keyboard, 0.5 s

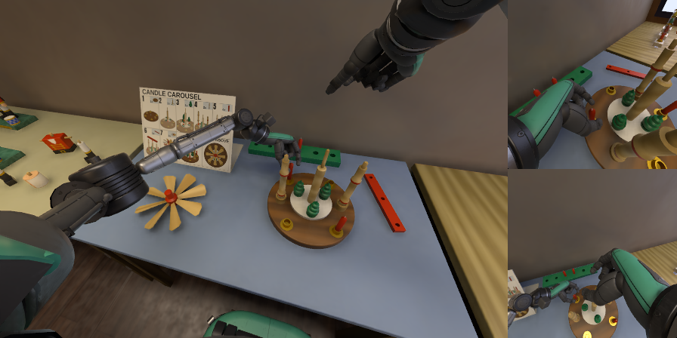R 156 144 347, -37 83 42, 77 2 64, 22, tips 15 21 124, 15 72 126, 6 44 75, -10 41 66, -22 39 60. L 114 435 427, 37 80 -48, -77 -2 -64, 20, tips 15 -22 124, 15 -70 125, 6 -44 69, -10 -40 60, -22 -40 56. Base. Head 15 41. Camera 538, -2 72 69, 100 3 0

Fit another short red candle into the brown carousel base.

R> x1 L> d4 r1 s29 i4 j1 x1 middle 0 1 4 ring 0 0 3 little -1 0 1
